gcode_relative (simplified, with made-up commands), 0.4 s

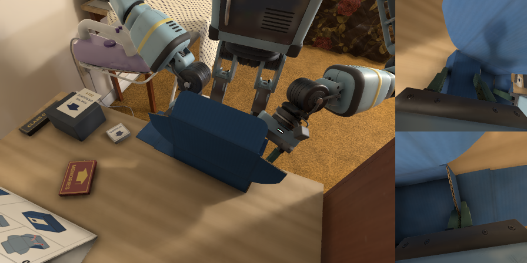R 454 -105 17, 22 -3 -98, -10 -99 1, 3. L 498 99 76, 57 -36 -74, -14 -93 34, 60. Base. Camera 838 43 565, -60 -17 -78, -33 94 4

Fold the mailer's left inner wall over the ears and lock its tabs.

T1 G91 G1 X0.0 Y0.0 Z0.0 A0.0 B0.0 C0.0 S0.0
T2 G91 G1 X2.7 Y4.3 Z-23.8 A16.2 B-2.4 C-0.8 S40.3
